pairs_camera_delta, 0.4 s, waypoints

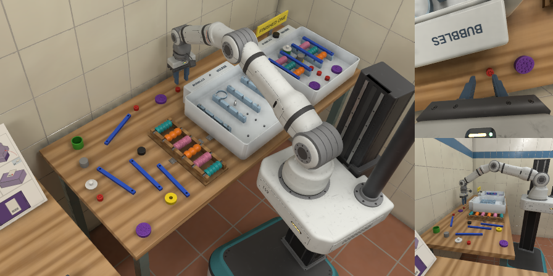R -112 -252 1811, -6 67 74, -81 40 -42, 37. Base. Camera 1255, 7 -66 -75

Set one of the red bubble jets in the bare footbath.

position x=-1 y=+8 z=+11 rotation rx=+0.2 ry=-0.3 rz=+0.3 | base forward=+0 left=+0 turn_left=+0.0
